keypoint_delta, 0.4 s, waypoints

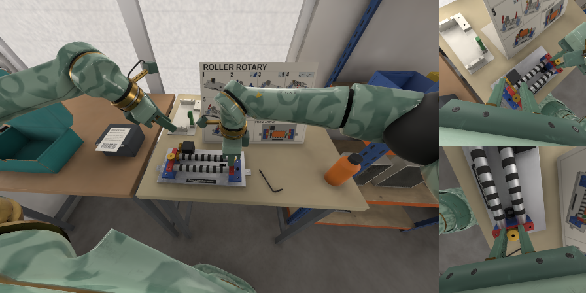R 36 405 298, 2 100 1, 8 -1 100, 23. L -151 308 353, 41 87 28, 58 -1 -81, 32. Base. Head 20 49. Camera 487, 0 76 65, 100 0 0

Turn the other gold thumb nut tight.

R502500503485501533511501468 L500500500500500500500500500 B500500500 E500500
